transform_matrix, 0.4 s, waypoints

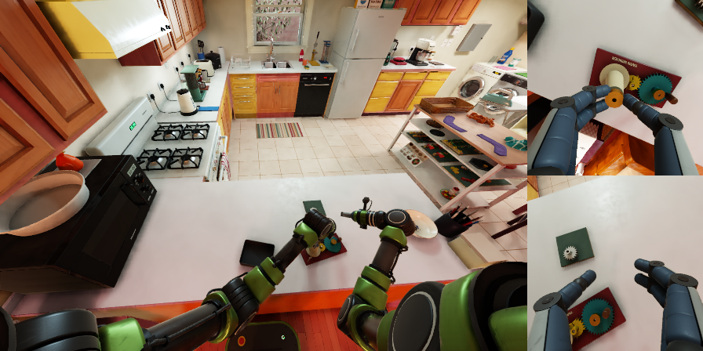R 548 -449 1070, 56 -10 -82, -21 -98 -2, 54, tips 0 -36 146, 12 35 147, -12 35 147. L 447 -263 1041, 0 0 -100, 44 -90 0, 15, tips 0 17 144, 12 -15 146, -12 -15 146. Base. Camera 131 6 1808, 69 -5 -72, -6 -100 1
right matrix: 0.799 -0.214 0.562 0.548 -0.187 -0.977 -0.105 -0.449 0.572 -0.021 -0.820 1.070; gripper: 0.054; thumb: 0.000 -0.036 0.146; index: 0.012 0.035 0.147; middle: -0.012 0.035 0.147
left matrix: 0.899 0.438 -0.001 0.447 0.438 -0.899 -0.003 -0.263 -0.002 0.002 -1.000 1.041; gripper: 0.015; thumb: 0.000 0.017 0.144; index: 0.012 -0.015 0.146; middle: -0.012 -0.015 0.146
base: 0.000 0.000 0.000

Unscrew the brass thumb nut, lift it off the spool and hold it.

right matrix: 0.799 -0.214 0.562 0.547 -0.187 -0.977 -0.105 -0.449 0.571 -0.021 -0.820 1.070; gripper: 0.055
left matrix: 0.993 0.117 0.003 0.446 0.117 -0.993 0.002 -0.262 0.003 -0.001 -1.000 1.041; gripper: 0.017; thumb: 0.000 0.019 0.144; index: 0.012 -0.016 0.146; middle: -0.012 -0.016 0.146
